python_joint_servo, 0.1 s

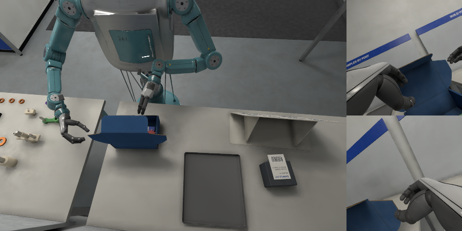R joints 20 44 -26 90 103 -21 17, 548 -215 1013, 24 91 -33, 97 -25 3, 27, tips 15 26 124, 21 68 125, 4 68 125. L joints 25 35 -68 129 -40 -65 90, 426 46 1029, 62 -35 -70, -76 -6 -64, 39, tips 15 -20 124, 21 -73 125, 4 -73 125. Torso joints 404. Base. Camera 834 243 1791, -44 -5 -90, -2 100 -5
right.servo_j([0.343, 0.763, -0.459, 1.566, 1.791, -0.372, 0.297])
right.gripper.move(0.027)
right.move_thumb(0.015, 0.026, 0.124)
right.move_index(0.021, 0.068, 0.125)
right.move_middle(0.004, 0.068, 0.125)
left.servo_j([0.435, 0.603, -1.195, 2.244, -0.701, -1.134, 1.576])
left.gripper.move(0.039)
left.move_thumb(0.015, -0.020, 0.124)
left.move_index(0.021, -0.073, 0.125)
left.move_middle(0.004, -0.073, 0.125)
torso.move(0.404)
base.move(0.000, 0.000, 0.000)

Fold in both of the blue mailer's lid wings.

right.servo_j([0.343, 0.763, -0.458, 1.565, 1.791, -0.372, 0.295])
right.move_index(0.021, 0.067, 0.126)
left.servo_j([0.478, 0.721, -1.140, 2.314, -0.446, -1.098, 1.622])
left.gripper.move(0.032)
left.move_thumb(0.015, -0.024, 0.124)
left.move_index(0.021, -0.068, 0.125)
left.move_middle(0.004, -0.069, 0.125)
